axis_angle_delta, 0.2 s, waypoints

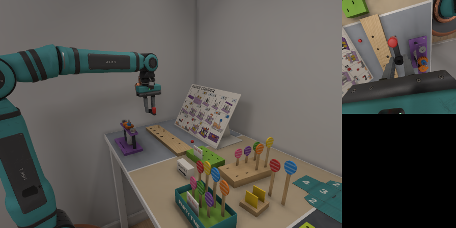R 567 -33 1011, 0 0 -100, -94 34 0, 22. Base. Camera -48 -721 1281, 71 63 -31, 66 -75 -4

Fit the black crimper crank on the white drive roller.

position: -3.0 5.3 -0.1; rotation: 1.00 -0.05 -0.02 0.4; gripper: 1.6
